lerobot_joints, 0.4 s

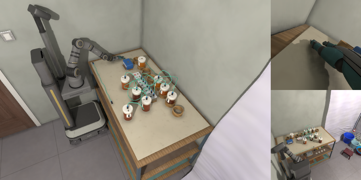R joints -50 35 -33 114 11 -16 34, 567 165 -26, 32 23 -92, 94 -20 27, 41, tips 58 74 72, 29 123 78, 5 132 82. Torso joints 407. Base. Camera 58 -1353 1187, 30 61 -73, 90 -43 0
{"j1.pos": -49.5, "j2.pos": 34.8, "j3.pos": -32.7, "j4.pos": 114.1, "j5.pos": 11.1, "j6.pos": -16.4, "j7.pos": 34.0, "grip.pos": 51, "thumb_x.pos": 57.6, "thumb_y.pos": 73.7, "thumb_z.pos": 72.5, "index_x.pos": 28.7, "index_y.pos": 122.5, "index_z.pos": 78.4, "middle_x.pos": 4.7, "middle_y.pos": 131.9, "middle_z.pos": 81.8, "t1.pos": 407.1, "forward.pos": 0.0, "left.pos": 0.0, "turn_left.pos": 0.0}

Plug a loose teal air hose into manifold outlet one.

{"j1.pos": -49.6, "j2.pos": 34.8, "j3.pos": -32.8, "j4.pos": 114.1, "j5.pos": 11.3, "j6.pos": -16.1, "j7.pos": 34.1, "grip.pos": 48, "thumb_x.pos": 57.5, "thumb_y.pos": 73.8, "thumb_z.pos": 72.4, "index_x.pos": 28.9, "index_y.pos": 122.5, "index_z.pos": 78.6, "middle_x.pos": 3.2, "middle_y.pos": 128.2, "middle_z.pos": 86.4, "t1.pos": 407.0, "forward.pos": 0.0, "left.pos": 0.0, "turn_left.pos": 0.0}
